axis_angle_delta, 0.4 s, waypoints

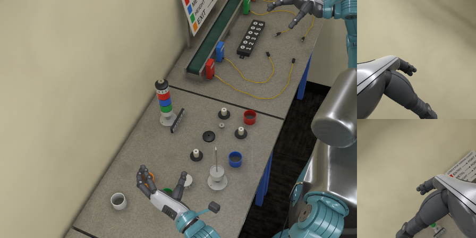R 349 -320 647, 59 79 -16, 80 -60 -1, 96, tips 15 -12 123, 21 105 124, 4 106 125. L 464 324 573, 51 -85 -13, -82 -43 -37, 96, tips 15 12 123, 21 -105 124, 4 -106 125. Base. Camera 85 775 1554, 34 -51 -79, -89 -44 -10

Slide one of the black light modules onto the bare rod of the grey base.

right position: 6.2 -2.3 -4.8; rotation: 0.37 0.69 -0.62 6.3; gripper: 6.9; thumb: 0.0 1.8 0.1; index: 0.0 -1.8 0.1; middle: 0.0 -1.9 0.0
left position: 4.4 -0.2 -6.1; rotation: -0.05 0.90 0.43 9.1; gripper: 7.9; thumb: 0.0 -1.0 0.2; index: 0.0 0.8 0.1; middle: 0.0 0.8 0.0
base: 0.0 0.0 0.0
